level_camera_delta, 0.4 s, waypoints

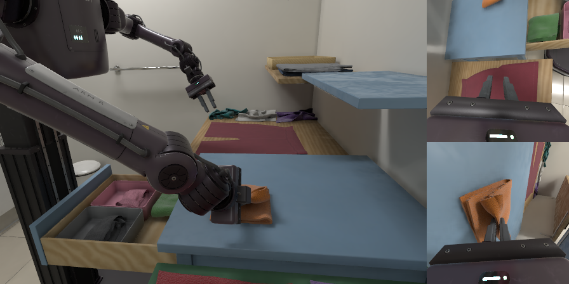R 52 323 522, 36 56 75, 8 -82 57, 7. L -21 211 1027, 39 79 -47, -86 50 12, 24. Base. Camera 510, -1 33 94, 100 4 0

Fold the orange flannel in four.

R500502499501500500498 L500500500500500500500 B500500500
